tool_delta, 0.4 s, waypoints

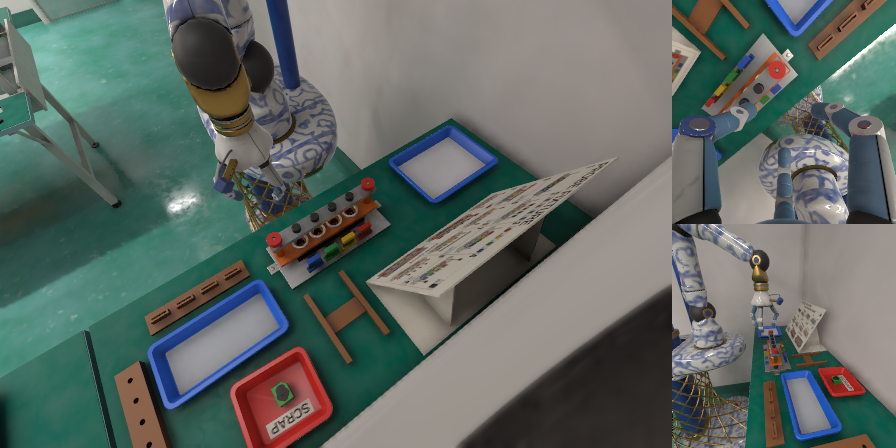R -166 449 368, -1 100 1, -79 -1 62, 69, tips 0 -43 147, 37 21 147, -37 22 146. Base. Camera 678, -5 85 53, 100 5 0

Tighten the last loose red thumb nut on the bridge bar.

done
